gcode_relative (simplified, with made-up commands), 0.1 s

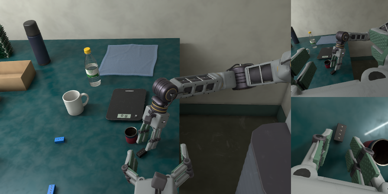R 578 -200 44, 32 35 -88, 74 -67 0, 40. L 503 87 359, 3 -100 -7, -98 -5 18, 112. Camera 459 469 879, 12 -74 -66, -99 -10 -7

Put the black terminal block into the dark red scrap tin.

T1 G91 G1 X4.5 Y6.4 Z-3.1
